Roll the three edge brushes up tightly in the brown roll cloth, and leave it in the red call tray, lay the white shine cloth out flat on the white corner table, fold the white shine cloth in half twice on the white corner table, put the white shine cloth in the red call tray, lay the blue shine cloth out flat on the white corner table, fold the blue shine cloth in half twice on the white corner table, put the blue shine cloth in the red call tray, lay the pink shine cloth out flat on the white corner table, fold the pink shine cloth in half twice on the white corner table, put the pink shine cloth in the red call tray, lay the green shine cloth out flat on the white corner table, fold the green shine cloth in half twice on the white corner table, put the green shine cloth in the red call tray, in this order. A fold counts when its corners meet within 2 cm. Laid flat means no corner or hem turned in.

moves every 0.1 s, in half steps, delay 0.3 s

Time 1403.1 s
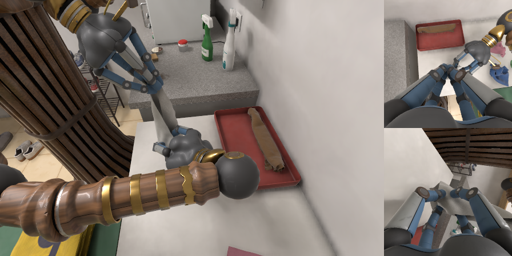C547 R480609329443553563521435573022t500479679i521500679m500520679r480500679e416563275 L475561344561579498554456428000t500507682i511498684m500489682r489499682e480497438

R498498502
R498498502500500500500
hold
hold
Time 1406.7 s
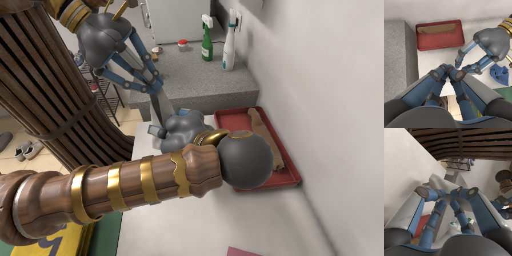C547 R481589329447553566528438573023t500478679i521500679m500521679r478500679e414553271 L475561344561579498554456428000t500507682i511498684m500489682r489499682e480497438

R483496519
R483500519
R482500522
R482500522
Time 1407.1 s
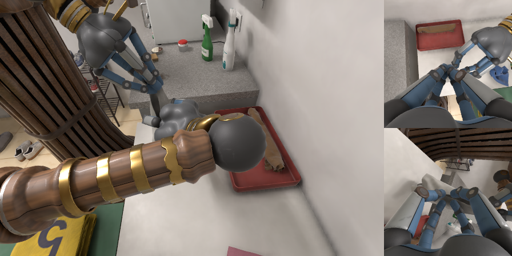C547 R478586333447553566528438573023t500478679i521500679m500521679r478500679e412551269 L475560344561579498554456428000t500507682i511498684m500489682r489499682e480497438

R483502519
R483502517
R485502515
R491502513
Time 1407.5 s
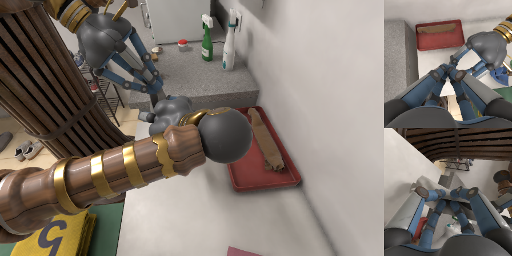C547 R475586337447553566528438573023t500478679i521500679m500521679r478500679e410553268 L475561344561579498554456428000t500507682i511498684m500489682r489499682e480497438

R495502510t500501500i499500500m500499500r501500500
R496506506e504502504
R498508502500498500500e511502507
R498512500502494498500e511506509
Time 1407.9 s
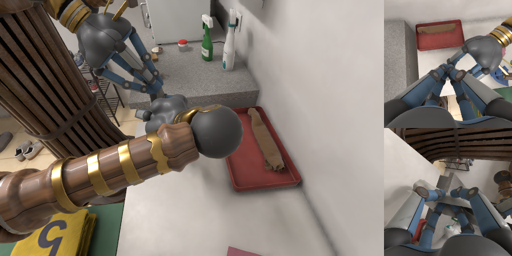C547 R473587339447553566528437573023t500478679i521500679m500521679r478500679e409554267 L475561344561579498554456428000t500507682i511498684m500489682r489499682e480497438

R500516500502494498500
R500520500502494498500
R500520500502494498500
R502520498500496498500
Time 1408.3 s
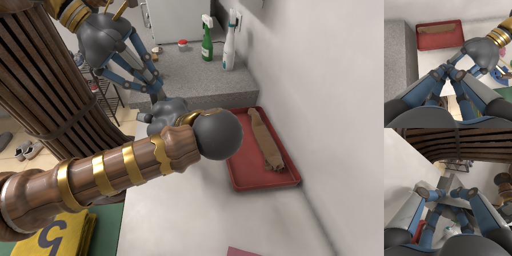C547 R473590339445553565525436573022t500479679i521500679m500520679r479500679e410555268 L475560344561579498554456428000t500507682i511498684m500489682r489499682e480497438

R502520498500496498500
R500518500
R500518500
R500518500
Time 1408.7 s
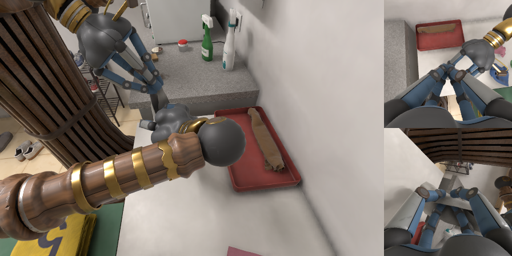C547 R473595338443553563521435573022t500479679i521500679m500520679r479500679e411558269 L475561344561579498554456428000t500507682i511498684m500489682r489499682e480497438

R500518500e509506507
R502518500e509502507
R502518500
R500518500
